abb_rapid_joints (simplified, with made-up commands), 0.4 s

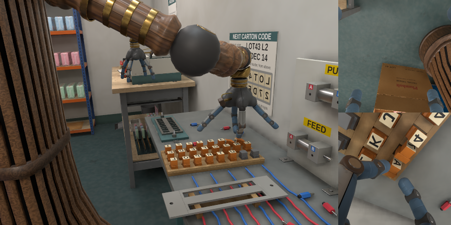R joints 15 60 -90 80 61 -85 -22, 668 63 894, 0 0 -100, 3 100 0, 27, tips 0 -23 179, 146 0 158, 0 23 179, -145 0 158. L joints 107 119 -142 115 106 -34 143, 212 744 1022, 0 0 -100, 93 -38 0, 195, tips 0 110 179, 110 0 179, 0 -110 179, -110 0 179. Torso joints 476. Base. Camera 413 -862 1271, -1 96 -30, 100 -1 -5
T_ROB_R: MoveAbsJ [14.8,60.4,-89.8,79.9,60.7,-85.3,-22.1], v10, fine, tool0;
T_ROB_R: g_MoveTo 27.0;
T_ROB_R: Set_thumb [0.0,-23.5,179.3];
T_ROB_R: Set_index [145.7,0.4,157.7];
T_ROB_R: Set_middle [-0.2,23.2,179.1];
T_ROB_R: Set_ring [-145.5,0.1,158.1];
T_ROB_L: MoveAbsJ [106.8,119.1,-142.0,114.5,106.0,-34.0,142.7], v10, fine, tool0;
T_ROB_L: g_MoveTo 195.4;
T_ROB_L: Set_thumb [0.0,109.7,178.8];
T_ROB_L: Set_index [109.8,0.0,178.8];
T_ROB_L: Set_middle [0.0,-109.8,178.8];
T_ROB_L: Set_ring [-109.8,0.0,178.8];
Set_torso [476.3];
Set_base [0.0,0.0,0.0];

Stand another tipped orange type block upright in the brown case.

T_ROB_R: MoveAbsJ [14.7,59.9,-89.7,79.3,60.6,-84.7,-22.4], v20, fine, tool0;
T_ROB_R: g_MoveTo 27.2;
T_ROB_R: Set_thumb [0.0,-23.6,179.3];
T_ROB_R: Set_index [145.6,0.4,157.8];
T_ROB_R: Set_middle [-0.2,23.3,179.1];
T_ROB_R: Set_ring [-146.8,0.1,157.5];
Set_base [-0.3,0.0,0.0];
